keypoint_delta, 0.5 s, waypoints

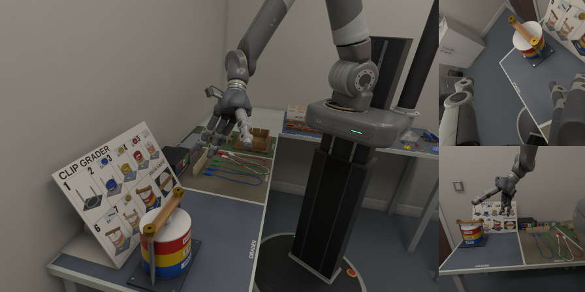R 39 307 665, -12 75 -65, -52 51 69, 152, tips 0 -92 177, 30 123 159, 0 90 178, -30 125 157. Base. Camera 601, 2 42 91, 100 -5 0

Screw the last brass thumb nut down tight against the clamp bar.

R503502504499491496502499492t500499499i500502498m500500500r500500500 B500500500
